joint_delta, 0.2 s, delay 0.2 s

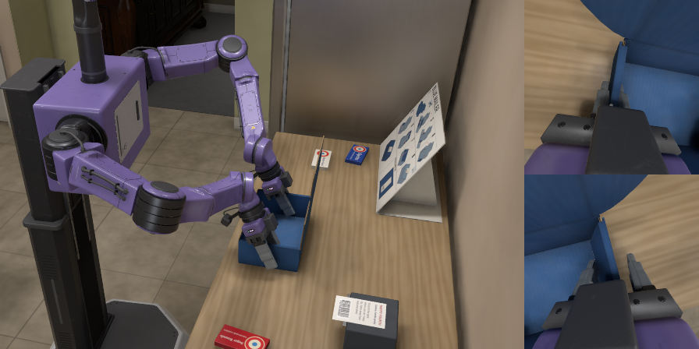R joints 91 36 67 108 -102 -89 117, 535 -150 35, 47 -21 -86, -17 -97 15, 55. L joints 100 26 54 102 -104 -60 103, 555 85 24, 47 -4 -88, -8 -100 0, 13. Torso joints 736. Base. Camera 623 -1311 1031, -9 84 -54, 99 13 3

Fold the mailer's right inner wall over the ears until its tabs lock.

R499494495493497492508464 L496503497504473505511487 B500500500
